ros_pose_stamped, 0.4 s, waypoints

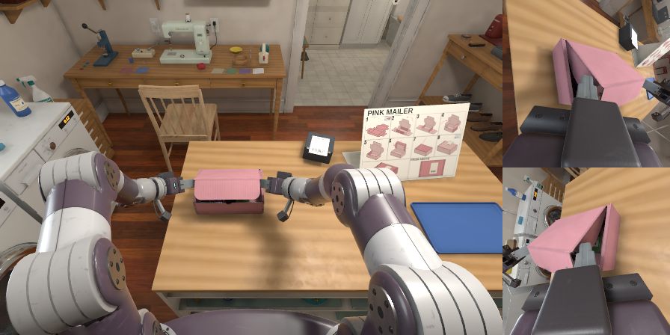R 553 -41 996, 59 58 -56, 29 -80 -52, 0. L 553 202 996, 60 -58 -55, -29 -80 52, 0. Base. Head 0 47. Camera 22 1 1648, 68 0 -73, 0 -100 0
right_pose: {position: {x: 0.5528, y: -0.0411, z: 0.9958}, orientation: {x: -0.881, y: -0.042, z: -0.350, w: 0.315}}
right_gripper: {position: 0.0000}
left_pose: {position: {x: 0.5535, y: 0.2021, z: 0.9964}, orientation: {x: 0.880, y: -0.036, z: 0.355, w: 0.313}}
left_gripper: {position: 0.0000}
base: {forward: 0.0000, left: 0.0000, turn_left: 0.000}
head: {pan: -0.001, tilt: 0.821}

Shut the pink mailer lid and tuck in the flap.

right_pose: {position: {x: 0.5454, y: -0.0799, z: 0.9842}, orientation: {x: -0.893, y: -0.035, z: -0.347, w: 0.285}}
right_gripper: {position: 0.0001}
left_pose: {position: {x: 0.5454, y: 0.2404, z: 0.9831}, orientation: {x: 0.891, y: -0.029, z: 0.353, w: 0.283}}
base: {forward: 0.0000, left: 0.0001, turn_left: 0.000}
head: {pan: 0.001, tilt: 0.821}
